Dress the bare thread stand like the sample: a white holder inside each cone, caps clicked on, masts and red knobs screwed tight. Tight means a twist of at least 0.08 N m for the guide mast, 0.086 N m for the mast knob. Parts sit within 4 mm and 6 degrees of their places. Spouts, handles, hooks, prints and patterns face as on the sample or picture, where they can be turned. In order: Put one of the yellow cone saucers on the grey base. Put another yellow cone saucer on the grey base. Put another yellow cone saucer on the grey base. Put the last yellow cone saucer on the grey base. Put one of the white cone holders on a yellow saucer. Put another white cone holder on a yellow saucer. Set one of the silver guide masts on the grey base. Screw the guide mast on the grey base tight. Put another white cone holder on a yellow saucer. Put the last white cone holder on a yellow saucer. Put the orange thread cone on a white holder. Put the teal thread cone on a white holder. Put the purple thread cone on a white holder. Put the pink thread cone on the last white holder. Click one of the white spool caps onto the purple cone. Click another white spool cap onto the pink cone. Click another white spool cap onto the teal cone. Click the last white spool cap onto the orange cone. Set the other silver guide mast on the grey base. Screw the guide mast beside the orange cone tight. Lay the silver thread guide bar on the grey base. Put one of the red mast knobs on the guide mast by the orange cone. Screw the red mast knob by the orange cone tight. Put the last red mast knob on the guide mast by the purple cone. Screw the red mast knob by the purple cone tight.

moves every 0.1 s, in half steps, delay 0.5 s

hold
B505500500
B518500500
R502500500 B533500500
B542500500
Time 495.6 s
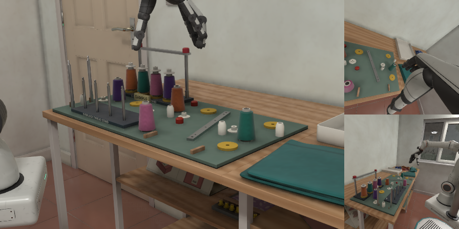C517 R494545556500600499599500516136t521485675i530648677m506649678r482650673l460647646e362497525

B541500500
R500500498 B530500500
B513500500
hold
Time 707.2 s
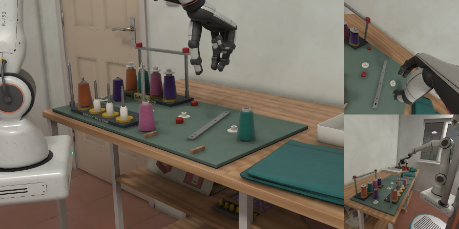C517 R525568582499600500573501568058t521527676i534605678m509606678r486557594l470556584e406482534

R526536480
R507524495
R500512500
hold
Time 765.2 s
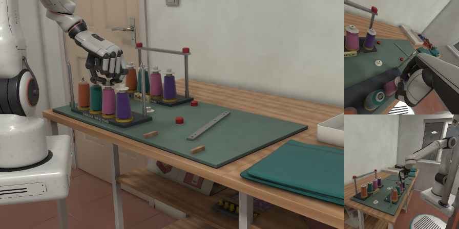C517 R443590630503600500597498475003t525547653i526579655m509564589r486561579l469559572e396481541

R502506496
R502498498
R500492498
R500492496
R502494496t502515493i503486492
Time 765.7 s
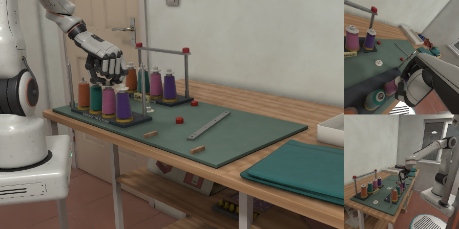C517 R443590630503600501597498475004t525547652i526579654m509564589r486561579l469559572e396481541

hold
hold
R502496498t501509496i502491495
R502498498t500502499i500498499
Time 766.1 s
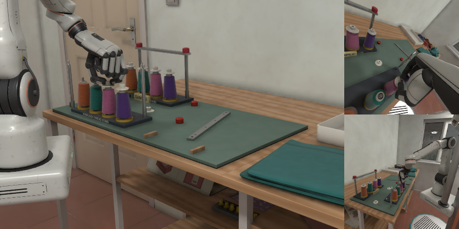C517 R443589630502600499597498475003t524547654i526579657m509564589r486561579l469559572e396482541

Rt499499500i499501500
Rt500499500i499502500
R500496498t500499500i500502500
R500496498t500498500i500503500
Rt500494500i499509499m500499505r500498503l501498503
Rt500495500i499508500m500499508r500499505l500499505
Rt500499500m500500508r500496507l501496506
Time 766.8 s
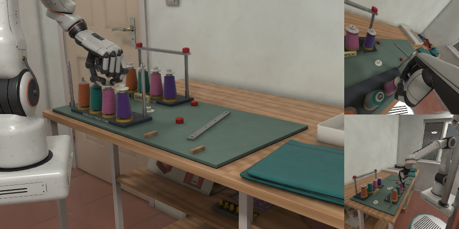C517 R443589630502600499597498475006t525545655i526580657m509564589r486561579l469559572e396481541

Rt500503499m500500508r500498508l501498507
R502496498m500499507r500500505l501499506
R506484503500504500500m500500503r500501505
R513478509500508500500m500500503r500500503l501500502
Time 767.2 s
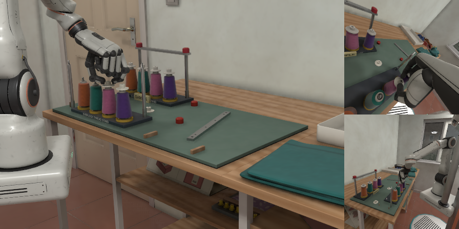C517 R443589630502600500597498475013t525541655i525587656m509563592r486560581l469558574e396481541

R532500523500518500500m500500502l501500502
R549530535500526502500t500501501r500499502l500500501
R558548544500530502500m500500501l500500501
R560552544500530500500
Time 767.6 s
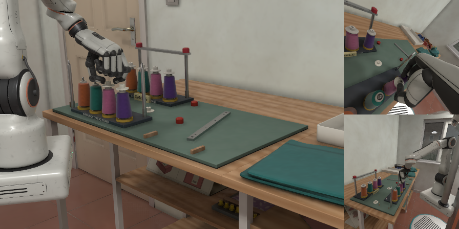C517 R443588630502600500597498474012t525542654i525590657m509562603r486558590l470555582e396481541

R560552544502530500500
R558550544502530500500
R556550542502530500500
R549548535502526498500
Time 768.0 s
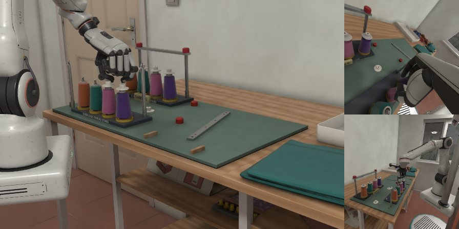C517 R451590637501600499592499460012t525543655i525590657m509562605r486557593l470555584e399483550

R528540521502514498500
R509530507
R502514500502500498500
R500504498
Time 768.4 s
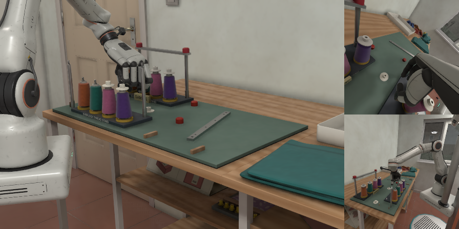C517 R464602646500600499580499440011t525544655i525590657m509562605r486557594l470555585e406491571

hold
hold
hold
hold
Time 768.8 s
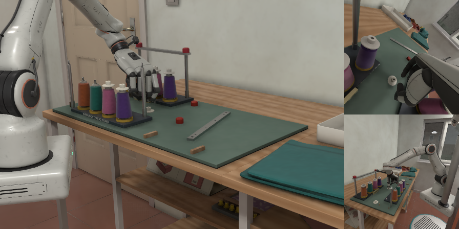C517 R469610651500600499574499433011t525544655i525590657m509562605r486557594l470555585e412499582

hold
R498498498
hold
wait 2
R510510503
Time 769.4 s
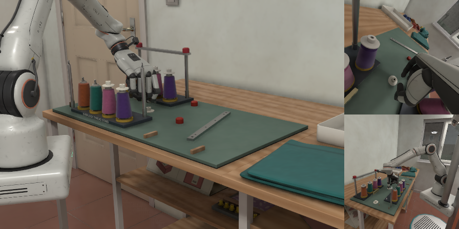C517 R470610651500600500574499433011t525544655i525590657m509562605r486557594l470555585e412499582

R518524506
R520530506
R514528503
R506524501
R500520498
R500510498
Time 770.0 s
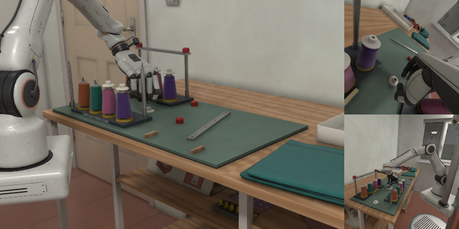C517 R471612651500600500574499433011t525544655i525590657m509562605r486557594l470555585e412499583

hold
hold
R498498498
Rt499503500i500497500
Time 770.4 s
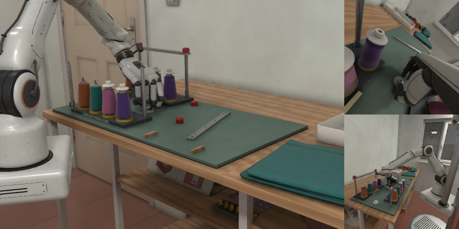C517 R473618652500600499574499432011t525544655i525590657m509562605r486557594l470555585e414503586

R498500498t499505500i500495500
Ri501495500
Rt500499500i500495500
Ri501495500
Ri500495500
Ri500495500
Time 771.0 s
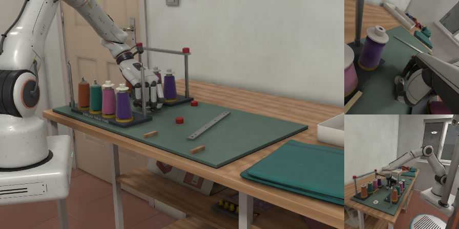C517 R473619652500600500574499433010t525544655i525589657m509562605r486557594l470555585e415503587

Ri500495500
Ri500498500
R498502500500500502500t501506498i501497498m500500499r500500499l500500499
Rt501511496i501495497m500500495r500500496l501500496
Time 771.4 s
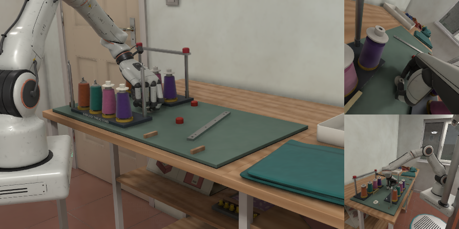C517 R473619652500600500574499433006t524545655i526583657m509562605r486557594l470555585e414503587

R500500498t502513495i502492496l501501496
R500498498m500500495r500500496l501501496
R500488498t502512496i501491496m500500496r500500496l501501496
R498476498m500500496r500500496
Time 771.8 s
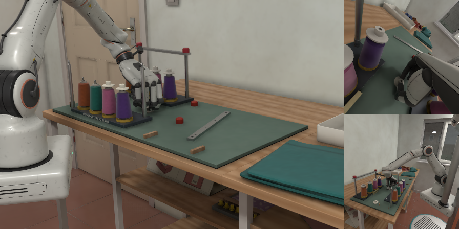C517 R473619652500600500574499433005t524544655i526579657m509562605r486557594l470555585e415503587

R496458498m500500496r500501496l500501497
R490446497500496500500i502490495m500500496r499501496l500501497
R469434493500488500500m500500496r499501496l500501497
R445432487500482500500m500500496r499501496l500501497
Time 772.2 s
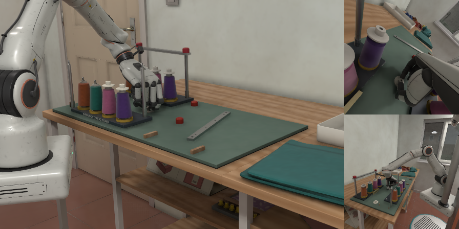C517 R473619652500600499574500432002t524547654i527579656m509562600r486557589l470556581e415503587

R433430485500478498500
R429434485500478500500m500501497r500502498l500501498
R423440484500478502500
R421444482498476502500
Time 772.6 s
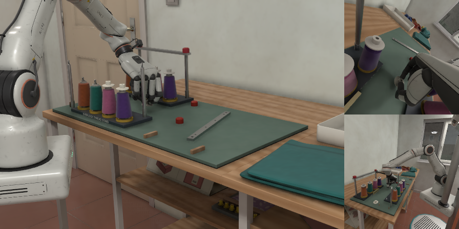C517 R472611652500600500575500433002t524548655i526579657m509562594r486558584l470557576e413500584

R417448482498476500500m500501500r499502499
R417454482500478500500
R419458482500478502500
R427466485498480502500
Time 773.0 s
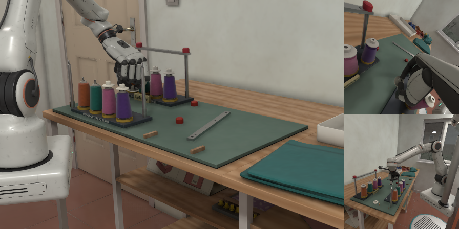C517 R457595649500600500585500447002t524548655i526579657m509563589r486559580l469559573e403489568

R451488489498486502500
R475510494
R492514497500498502500
R496508498
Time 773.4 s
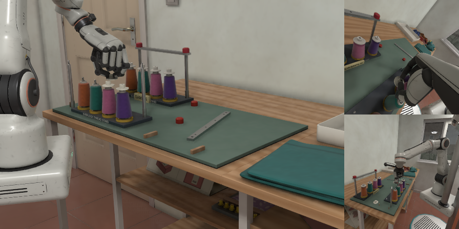C517 R441586646501600500592499461003t524548655i526579657m509564589r485561579l469559572e398485558

hold
hold
hold
hold
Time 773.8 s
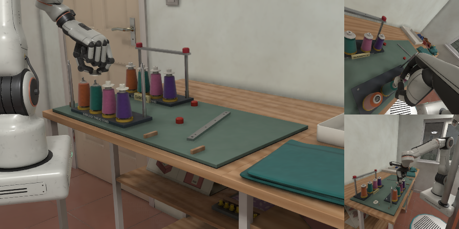C517 R430583644501600499596499471003t524548655i526579657m509564589r485561579l469559572e395483552

hold
R502498498
hold
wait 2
R500506498502500496500
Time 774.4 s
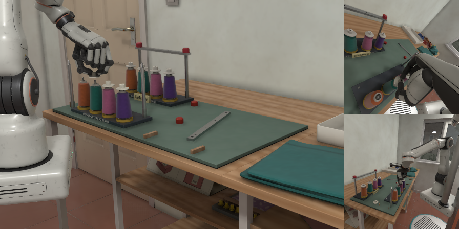C517 R430584644500600499596499472003t524548655i526579657m509564589r485561579l469559572e395483552

R500514496503500492500
R500514496
R500510498500500496500
R502508498
R500510498
R502512498
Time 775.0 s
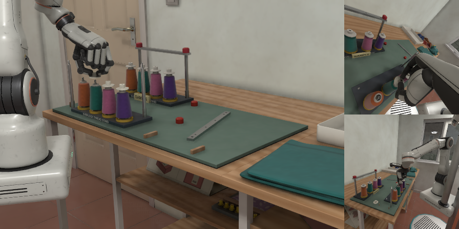C517 R430585644502600500596498472003t524548655i526579657m509564589r485561579l469559572e395483552

R502514498
R502508498
hold
hold
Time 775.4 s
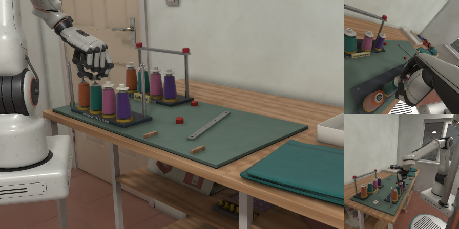C517 R430587644505600501596495472003t524548654i526579656m509564589r485561579l469559572e395483553

R502510498t503514494i503487492
R500522498i503486492
R500530498
R502536498t502515495
R502536498
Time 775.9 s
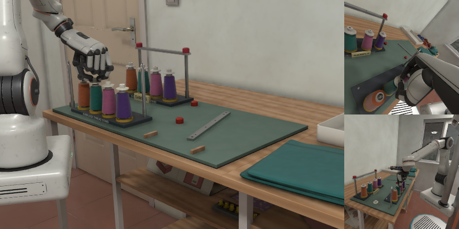C517 R430589644505600501596495472003t524548655i526579656m509564589r485561579l469559572e395484554

hold
hold
R502518498
R502506498
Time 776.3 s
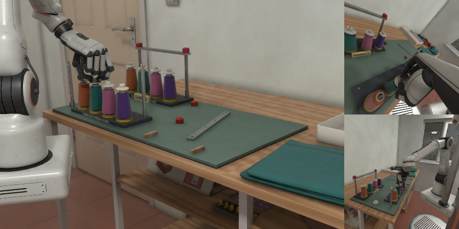C517 R430590644505600502596495472003t524548652i527580654m509564589r485561579l469559572e395484554

R502496498
R502490498
hold
R502492498
hold
